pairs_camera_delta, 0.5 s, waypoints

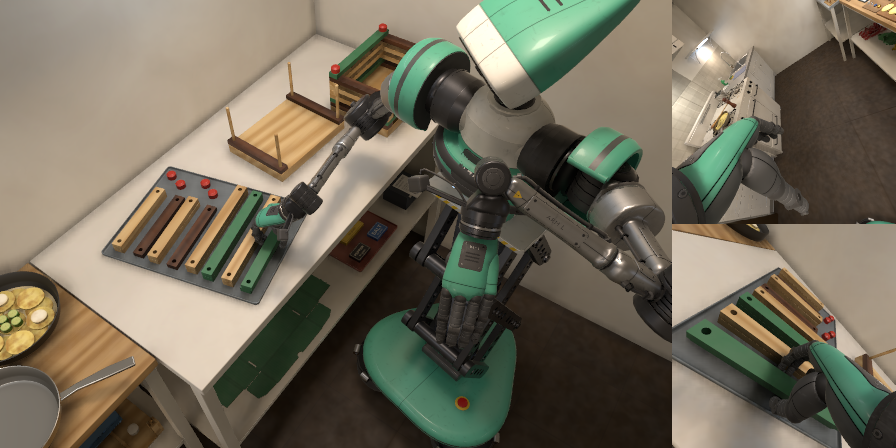R -168 47 1529, 3 63 78, -94 -26 24, 39, tips 15 20 124, 24 74 125, 6 73 125, -10 40 66, -22 39 59. L 183 129 914, 3 64 77, 31 -74 60, 96, tips 15 12 123, 21 -106 124, 4 -106 125, -13 -107 122, -28 -104 102. Base. Camera 1244, -3 -63 -77

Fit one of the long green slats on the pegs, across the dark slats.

R: position x=+0 y=+3 z=+3 rotation rx=-0.1 ry=+0.2 rz=-0.2 grip=-13 thumb thumb_x=+0 thumb_y=+7 thumb_z=+0 index index_x=+0 index_y=-8 index_z=+0 middle middle_x=+0 middle_y=-7 middle_z=+0 ring ring_x=+0 ring_y=+0 ring_z=-1 little little_x=+0 little_y=+0 little_z=-1 | L: position x=-1 y=+0 z=+0 rotation rx=+0.0 ry=+0.0 rz=+0.0 | base forward=+0 left=+0 turn_left=+0.0
